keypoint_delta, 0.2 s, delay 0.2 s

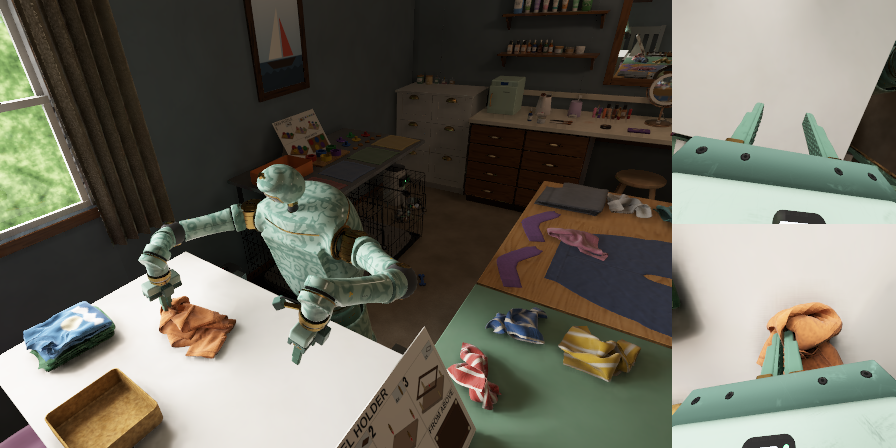R -620 863 1032, -12 99 7, 66 3 75, 4. L -122 737 696, -26 95 18, 51 -2 86, 55. Base. Camera 920, -3 49 87, 100 6 0

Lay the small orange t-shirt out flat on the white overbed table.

R496505502498499503498498503 B500500500
